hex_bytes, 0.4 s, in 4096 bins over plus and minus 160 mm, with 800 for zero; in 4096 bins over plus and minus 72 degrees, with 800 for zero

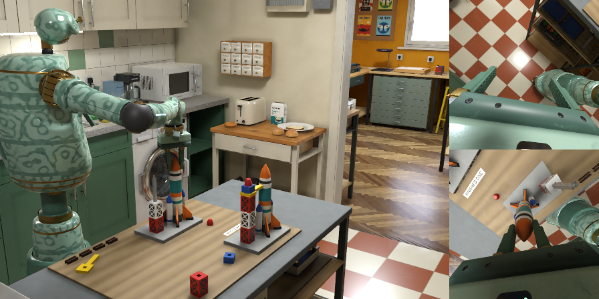R -178 524 1634, 1 100 0, -91 1 -42, 34. L -610 488 2229, 50 87 -4, -8 0 -100, 110. Base. Camera 759, 0 27 96, 100 0 0

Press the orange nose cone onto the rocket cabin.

802802869800800800FFF800800800800800800000800800800
